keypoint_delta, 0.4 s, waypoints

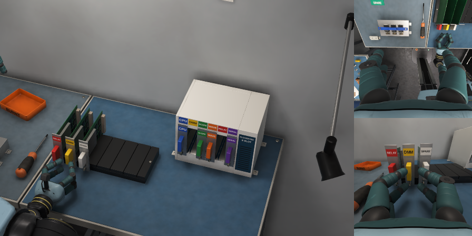R -309 1250 1191, 30 0 95, 95 3 -30, 19, tips 18 -18 131, 19 17 131, -19 17 131, -19 -18 131. L -518 930 1252, 0 100 0, 95 0 -30, 112, tips 19 66 131, 19 -66 131, -19 -66 131, -19 66 131. Base. Camera 2197, 1 66 75, 100 -2 0

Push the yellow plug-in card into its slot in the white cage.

R488500507494500501503500499t500501500i500500500m500500500r500500500 L501500500499500500499500500 B500500500
